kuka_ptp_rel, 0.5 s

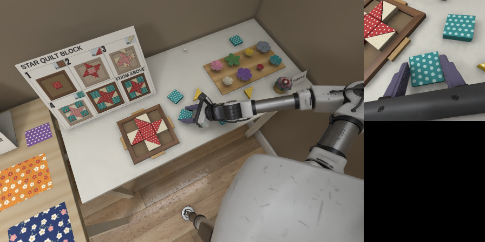R joints 27 98 -117 133 -141 19 46, 508 351 24, -2 76 -64, 100 3 0, 53. Torso joints 614. Base. Camera 143 273 814, 38 10 -92, 32 -95 3

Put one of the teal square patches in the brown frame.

PTP_REL {A1 -3.74, A2 -3.48, A3 7.75, A4 3.79, A5 -2.02, A6 15.21, A7 10.15}
GRIP(43.0)
